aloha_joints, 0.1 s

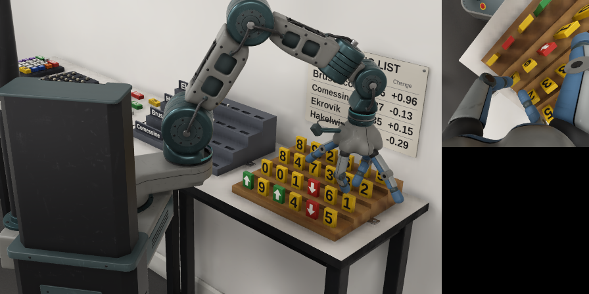R joints 59 20 22 102 -4 58 -40, 232 -512 61, 3 4 -100, 82 -57 0, 21, tips 0 -20 158, 124 0 138, 0 20 158, -124 0 138. Torso joints 553. Base. Camera -1149 -449 764, 90 16 -41, 18 -98 1
[1.035, 0.345, 0.379, 1.784, -0.077, 1.011, -0.706, 0.13, 0.000, -0.020, 0.158, 0.124, 0.000, 0.138, 0.000, 0.020, 0.158, -0.124, 0.000, 0.138, 0.553, 0.000, 0.000, 0.000]

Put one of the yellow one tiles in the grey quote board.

[1.035, 0.347, 0.389, 1.798, -0.074, 0.989, -0.711, 0.13, 0.000, -0.019, 0.157, 0.124, 0.000, 0.138, 0.000, 0.021, 0.157, -0.124, 0.000, 0.138, 0.553, 0.000, 0.000, 0.000]
